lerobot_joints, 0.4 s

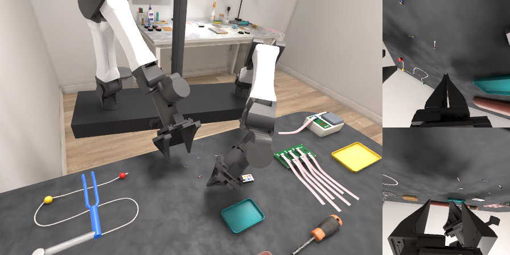R joints 36 4 137 -7 103 12, 388 -98 74, 70 23 -67, -32 95 0, 73. L joints 28 52 67 33 60 2, 496 -28 46, 14 -63 -76, 60 67 -45, 1. Camera 815 -232 548, -72 28 -63, 29 95 9
{"right_j1.pos": 35.9, "right_j2.pos": 3.8, "right_j3.pos": 136.9, "right_j4.pos": -7.0, "right_j5.pos": 102.9, "right_j6.pos": 11.9, "right_grip.pos": 97, "left_j1.pos": 28.0, "left_j2.pos": 51.6, "left_j3.pos": 66.7, "left_j4.pos": 33.1, "left_j5.pos": 60.3, "left_j6.pos": 1.5, "left_grip.pos": 1}

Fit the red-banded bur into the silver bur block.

{"right_j1.pos": 35.9, "right_j2.pos": 3.8, "right_j3.pos": 136.9, "right_j4.pos": -7.0, "right_j5.pos": 102.9, "right_j6.pos": 11.9, "right_grip.pos": 97, "left_j1.pos": 24.7, "left_j2.pos": 51.5, "left_j3.pos": 66.0, "left_j4.pos": 37.2, "left_j5.pos": 59.2, "left_j6.pos": 13.8, "left_grip.pos": 0}
